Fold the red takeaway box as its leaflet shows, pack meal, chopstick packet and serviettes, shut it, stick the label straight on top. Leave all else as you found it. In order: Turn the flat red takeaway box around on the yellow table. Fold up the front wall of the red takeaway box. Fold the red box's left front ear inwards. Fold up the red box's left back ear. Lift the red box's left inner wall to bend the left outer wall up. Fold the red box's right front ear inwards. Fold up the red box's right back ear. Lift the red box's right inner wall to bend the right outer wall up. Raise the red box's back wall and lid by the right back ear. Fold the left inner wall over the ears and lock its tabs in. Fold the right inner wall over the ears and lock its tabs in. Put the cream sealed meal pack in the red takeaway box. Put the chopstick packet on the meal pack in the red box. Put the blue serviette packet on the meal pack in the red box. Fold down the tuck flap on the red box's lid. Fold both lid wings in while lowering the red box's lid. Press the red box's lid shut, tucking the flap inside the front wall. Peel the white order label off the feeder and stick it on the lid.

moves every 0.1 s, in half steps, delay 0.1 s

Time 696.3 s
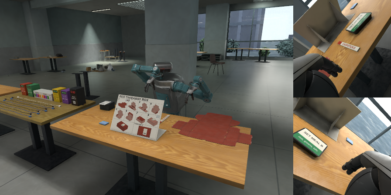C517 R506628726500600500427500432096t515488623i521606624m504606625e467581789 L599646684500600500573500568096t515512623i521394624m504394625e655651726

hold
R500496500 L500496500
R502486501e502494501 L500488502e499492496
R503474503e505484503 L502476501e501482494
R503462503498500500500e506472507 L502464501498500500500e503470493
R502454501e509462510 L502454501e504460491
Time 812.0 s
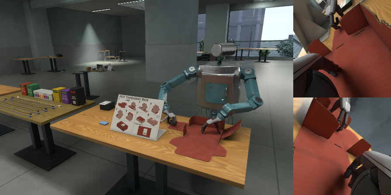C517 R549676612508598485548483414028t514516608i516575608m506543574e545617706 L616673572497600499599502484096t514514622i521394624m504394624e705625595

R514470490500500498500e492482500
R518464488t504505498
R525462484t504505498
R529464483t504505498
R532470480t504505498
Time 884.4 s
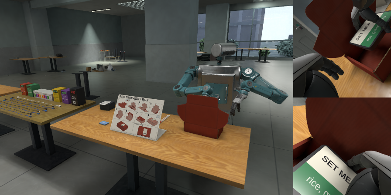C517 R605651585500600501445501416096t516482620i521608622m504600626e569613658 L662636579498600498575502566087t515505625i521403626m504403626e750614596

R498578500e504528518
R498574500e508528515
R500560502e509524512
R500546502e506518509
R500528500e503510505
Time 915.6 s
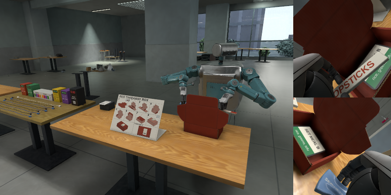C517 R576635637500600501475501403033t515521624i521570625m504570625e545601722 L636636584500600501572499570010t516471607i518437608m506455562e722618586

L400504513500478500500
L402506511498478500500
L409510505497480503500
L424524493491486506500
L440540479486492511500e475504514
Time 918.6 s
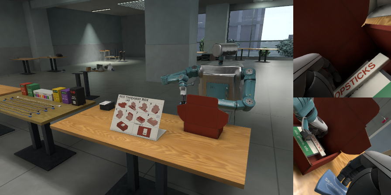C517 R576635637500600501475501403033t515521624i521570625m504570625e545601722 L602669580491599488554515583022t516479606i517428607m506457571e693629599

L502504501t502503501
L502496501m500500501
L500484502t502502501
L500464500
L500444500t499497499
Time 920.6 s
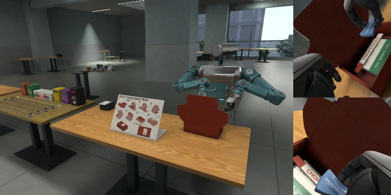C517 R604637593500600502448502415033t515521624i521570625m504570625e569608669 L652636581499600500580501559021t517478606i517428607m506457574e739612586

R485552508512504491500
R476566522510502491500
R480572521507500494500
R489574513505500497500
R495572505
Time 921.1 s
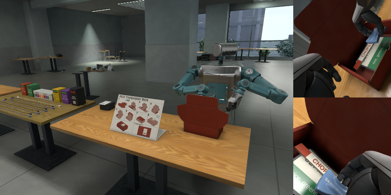C517 R601653595506599510446512417033t515521624i521570625m504570625e571613670 L654635581500600500581500558021t517478606i517428607m506457574e743611587

R500560500e505520511
R500546500e502514508
R500528500
R500516500
R500510502
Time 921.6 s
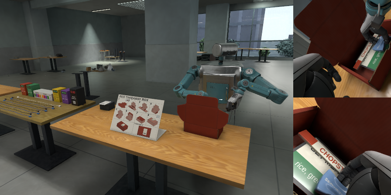C517 R601664595507599511445513417033t515521624i521570625m504568624e572619673 L654635581500600500581500558021t517478606i517428607m506457574e743611587

hold
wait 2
Rt500501500
Rt500498500i500503500m500505501
Rt500493501i500509501m500511502
Rt500490500i500513501m500513501
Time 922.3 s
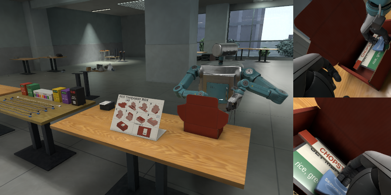C517 R601664595506599510445512417035t515520624i521570625m504569624e572619673 L654635581500600500581500558021t517478606i517428607m506457574e743611587

Ri500513501m500514501
Ri501513500m500512500
Ri501513500m500509500
Ri501512500
Ri501511500m499505501
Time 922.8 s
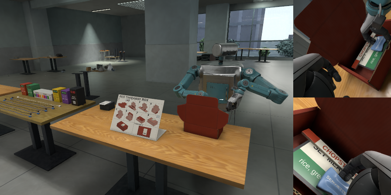C517 R601664595506599510446512417056t515511624i521580625m505584624e572619673 L654635581500600500581500558021t517478606i517428607m506457574e743611587

hold
Ri500509500m499502501
hold
R499510502m500501501
R499502502i500504500m500500501
R499490502i500503501
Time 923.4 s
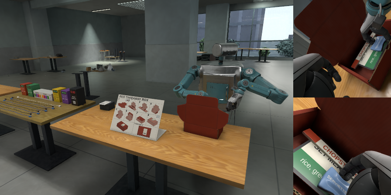C517 R602664595506599509446511417061t515510624i521587625m504586625e572619673 L654635581500600500581500558021t517478606i517428607m506457574e743611587

R498462500i500500501m500498501
R500432500i500495500m500498500
R497414505500498500500i500494500m500498500
R491412513500496500500i500495500e478460495
R477430534498492500500e462468521
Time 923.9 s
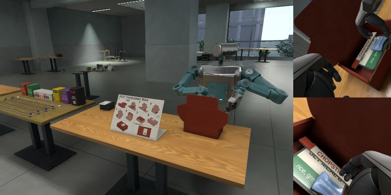C517 R601652596507599511446513417059t515510624i521585625m504584626e570614671 L654635581500600500581500558021t517478606i517428607m506457574e743611587

R462452558497486503500m500499500e447482552
R451470578495482503500e437494579
R446480585494480501500e436494595
R445484587494480501500
R445484589495480503500
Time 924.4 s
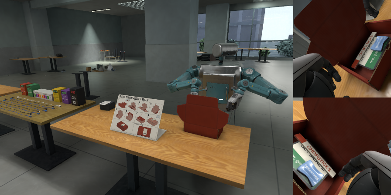C517 R591639611504600507457508410058t515510624i521583626m504583626e557610686 L654635581500600500581500558021t517478606i517428607m506457574e743611587

R445484587495480503500
R447484580494480501500
R460488563496484501500
R473492543498490500500
R486496520
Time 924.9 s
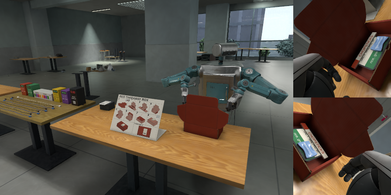C517 R577635632500600501473501404058t515510624i521583626m504583626e546604716 L654635581500600500581500558021t517478606i517428607m506457574e743611587

R495500505
R500500500500500500500
hold
hold
Lt500501503i500497506m500500504
Lt502510513i500486515m499497521
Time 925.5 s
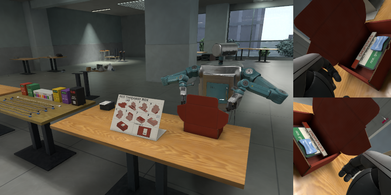C517 R576635635500600501475501403058t515510624i521583626m504583626e546603721 L654635581500600500581500558021t517478606i517428608m506457574e743611587

Lt500522517i501474516m498475542
Lt499530513i503472509m498451544
Lt499524504i505483502m499443527
Lt498512500i504493499m500466510
Lt498505499m500481500
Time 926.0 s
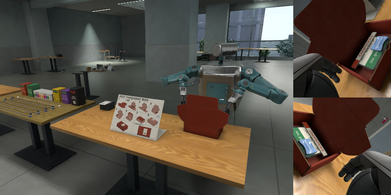C517 R576635635500600501475501403058t515510624i521583626m504583626e546603720 L654635581500600500581500558095t517510624i520395624m504405626e743611587

hold
hold
R504490489498502500500t500503501i500498500m500497500 Lt500498501i500503501m500502500
R509476477496504501500t500509501i500492500m500491500 Lt500492501i500508500m500509500
R517456459495508503500t500512500i500488500m500487500 Lt500488501i500511500m500512500
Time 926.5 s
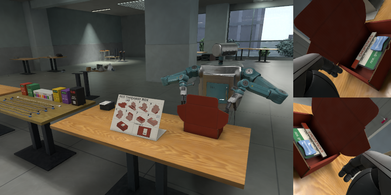C517 R576633634500600500474500403055t515512625i521582626m504582626e546603719 L654635581500600500581500558096t515511623i521398625m504396625e743611587

R522440445493510504500t500511500i500488500m500488500 L500502498t500487501i500510500m500512500
R526430436493512504500t500504500i500494500m500494500e508480405 L490506494500496500500i500510500m500512500
R527426434493512504500t500504500i500496500m500496500e514470402 L477512489500488500500i500505500m500511500
R529426431491512504500t500502499i500497499m500498499 L458522481502480500500t500497498i500503500m500505500
R527426432490512502500t500511497i500492498m500495498 L443528475502472500500t500493499i500504500m500504500
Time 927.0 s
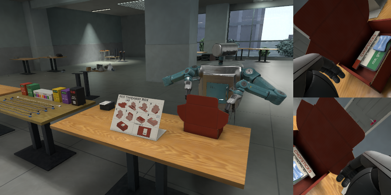C517 R582616618497600494465493407030t515524625i521569626m504568626e548599698 L651637579500600501578499563068t515496625i521413626m504415625e740612587

R522432427490514502500t500502500i500499500m500500499 L436534472500468498500t500494500i500506500m500503500
R514438423493514504500 L436534472500468498500t500499500i500501500m500501500
R506446414495512503500m500502501 L449538475500476500500t500498500i500501500m500501500
R499454408496512501500 L465540484500482500500t500486499i500508499m500504499
R496458404496512501500 L482540492t500499500i500501500m500499500e487512507
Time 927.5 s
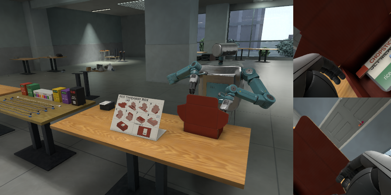C517 R586600597493599489454487412026t515526625i521567625m504567625e557590676 L636646573502600502560497580058t516490624i521417626m504418625e721619586

R494460407497512503500 L493536497t500502500m500499500
R492470416497510503500 L500530500
R489484429496508501500 L502524500
R486498452 L500518500
R489508472 L500518502
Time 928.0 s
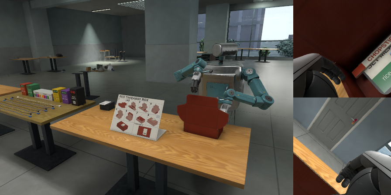C517 R584592576492599488446485417026t515526625i521567625m504568625e570580661 L634653572501600501558499582056t515489624i521419625m504418625e720622588

R492508485 L502518501i501497500
L502518501
hold
Li501496500
Lt499500500
L502518501501500498500i501495501
hold
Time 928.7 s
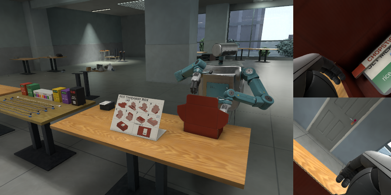C517 R583593573491599487446484417026t515526625i521567625m504568625e571580660 L634653572500600501558499582056t516489624i521419625m504418625e720622588

R497502497
Li501494501
hold
hold
R500506498t500506500i500495500m500495500 Li501493500
R500514498
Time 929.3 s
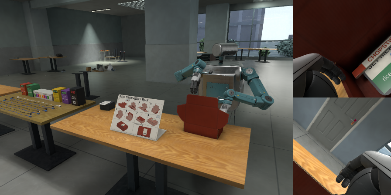C517 R583593573491599487446484417026t515526625i521567625m504568625e571580660 L634653572500600500557500582056t515489624i521419626m504418625e720622589

R498526499t500506500i500494500m500495500e493508506 Li502492500
R498536500t500505500i500494500m500495500
R498534500t500505500i500494500m500495500
R498528500502500500500t500505500i500494500m500495500 Li501495500
R498518500t500505500i500494500m500495500 Li499503500
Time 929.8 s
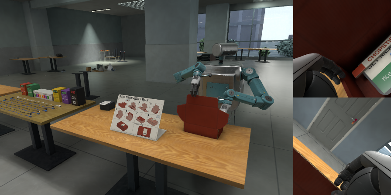C517 R583599574491599487446484417009t515535625i521558626m504560625e570583661 L634653572501600501557499582059t515489624i522413626m504418625e720622588

Rt500505500i500494500m500495500 Lt500496501i499502500m500500501
Rt500506500m500494500 Lt501490500i499504500m500502500
Rt500506498i499495498m500498499 Lt501486499i499506500m500504500
R500502498497498503500t501516493i499488494m500496497 Lt501487499m500504500
R502504500493498506500t503526487i498482491m501493495 Lt501490499m500502500
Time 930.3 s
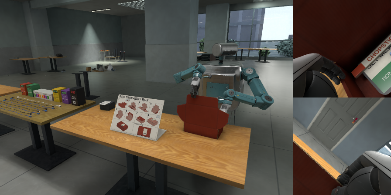C517 R583601574491599487446485417000t516539625i521553626m504554626e569585662 L634653572501600502557498582056t515488624i521417626m504419625e719622588

R502504501484500510500t503528486i498481490m501492495 Lt501495500
R503506503477500514500i497481491 Lt501497500i500499500m500499501
R503508505472500519500m500492496 Lt501499500
R503510505468500520500t503526488i497480491 Li500498500m500498501
R503512503466500520500i498479490 Lt500500501i500498500
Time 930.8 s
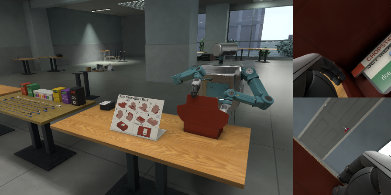C517 R583602574481594471450466421000t516542624i522553626m505554625e566589665 L634653572501600502558498582052t515486624i521419626m504420625e719622588

R503514505468500522500e485530522 Li500498500
R504520507468500522500e487530522 Lt500501501
R505526511468500520500 Lt500502500i500499500
R508536515468500520500
R510544516468500522500 Li500499500
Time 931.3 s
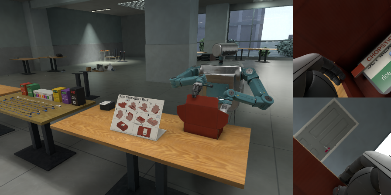C517 R585603576465576445459435436000t515542624i520554626m504554625e562598671 L634653572501600502557498582053t515486625i521416626m504420625e719622588

R510554518470500521500
R508560517474500519500t504523489i499477489m501489494e505548521
R507562513475502516500e508544517
R504558507475502516500e511540514
R503550503480500513500t503525488m500491496
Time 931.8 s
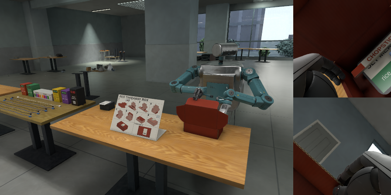C517 R587611581453550427473413458000t516542624i521553626m505554624e563609677 L634653572501600502557498582054t515487624i521416626m504420625e719622588

R500536500490500509500
R500524498497500505500t503527487i498480490
Lm500497500
hold
hold
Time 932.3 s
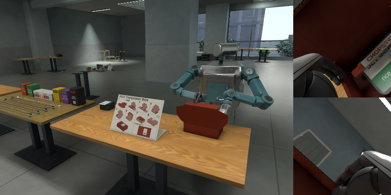C517 R588616582450537421480407469000t516540624i521553626m505554624e564614678 L634653572501600502557498582054t515487624i521416626m504420625e719622588

R499516494t501514495i500489496m500496499
R499520496t501500500i500499500m500499500
R501526496t500499500i500501500m500501500
R503530495t500499499i499501499m500501499
R503534493t500499499i499501499m500501499
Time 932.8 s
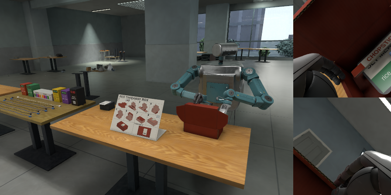C517 R588619582450537422480407469004t516537625i521556626m505556625e565615679 L634653572501600502557498582055t515487624i521416626m504419624e719622588

R501536494t500499499i500501499m500501499
R498538492t500493500i500508499m500507500
R498538492t500487499i500514498m500512499
R496536493t500486499i500515498m500514499e507506496
R494532493t500493500i501512499m500511499
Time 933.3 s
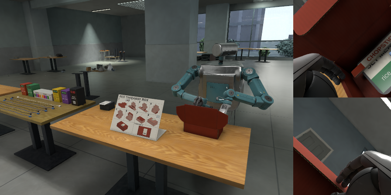C517 R589626581450537422480407468028t515527624i520568625m504570625e567619679 L634653572501600502557498582055t515487624i521416626m504419624e719622588

R494530491
R494528491
R494524491i500499500m500497500
R494520493i500496500m500494500
Ri500495501m500492500
